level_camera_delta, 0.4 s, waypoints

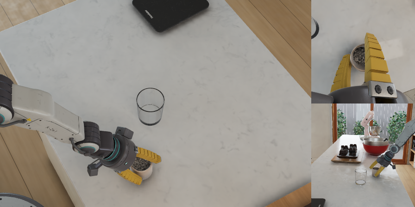R -1 1249 548, 57 82 8, 52 -28 -81, 65. Camera 2196, 2 86 51, 100 -2 0

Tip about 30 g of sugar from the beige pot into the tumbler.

R500500500500500500490
